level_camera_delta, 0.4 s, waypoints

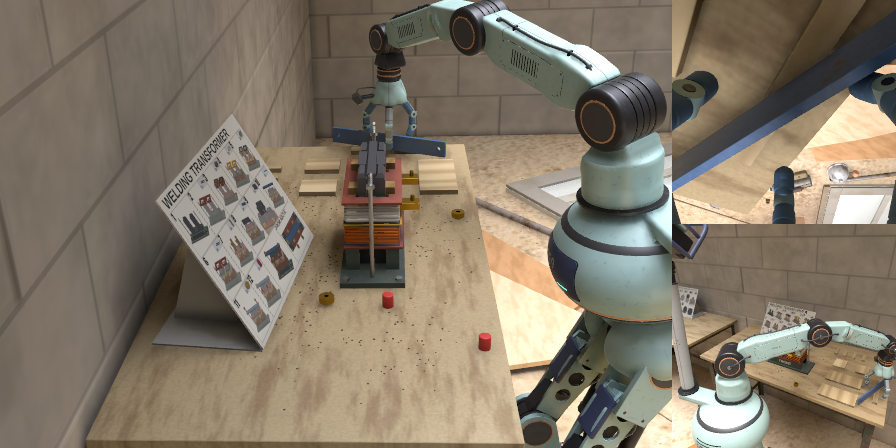R 104 760 2104, -1 100 1, 6 -1 100, 100, tips 0 -58 147, 50 29 147, -50 29 146. Base. Camera 802, -2 43 90, 100 4 0

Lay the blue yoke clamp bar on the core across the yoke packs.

R567465497500500500501t500500500i500501500m500500500
